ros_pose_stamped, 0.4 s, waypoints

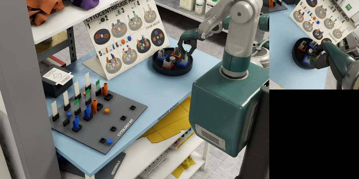R 495 -418 94, 8 2 -100, 98 19 8, 12, tips 15 33 124, 24 60 126, 6 60 125, -10 42 60, -22 40 56. Base. Camera -343 834 1113, 52 -56 -64, -74 -68 0
pose: {position: {x: 0.4946, y: -0.4179, z: 0.0942}, orientation: {x: 0.635, y: 0.771, z: 0.032, w: 0.025}}
gripper: {position: 0.0119}
thumb: {thumb_x: 0.0153, thumb_y: 0.0331, thumb_z: 0.1244}
index: {index_x: 0.0240, index_y: 0.0602, index_z: 0.1256}
middle: {middle_x: 0.0062, middle_y: 0.0596, middle_z: 0.1252}
ring: {ring_x: -0.0101, ring_y: 0.0417, ring_z: 0.0605}
little: {little_x: -0.0217, little_y: 0.0403, little_z: 0.0556}
base: {forward: 0.0000, left: 0.0000, turn_left: 0.000}

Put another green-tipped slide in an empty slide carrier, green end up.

pose: {position: {x: 0.4946, y: -0.4175, z: 0.1033}, orientation: {x: 0.635, y: 0.771, z: 0.032, w: 0.025}}
gripper: {position: 0.0120}
thumb: {thumb_x: 0.0153, thumb_y: 0.0333, thumb_z: 0.1244}
index: {index_x: 0.0240, index_y: 0.0609, index_z: 0.1256}
middle: {middle_x: 0.0062, middle_y: 0.0598, middle_z: 0.1252}
ring: {ring_x: -0.0101, ring_y: 0.0392, ring_z: 0.0643}
little: {little_x: -0.0218, little_y: 0.0405, little_z: 0.0573}
base: {forward: 0.0000, left: -0.0001, turn_left: 0.000}
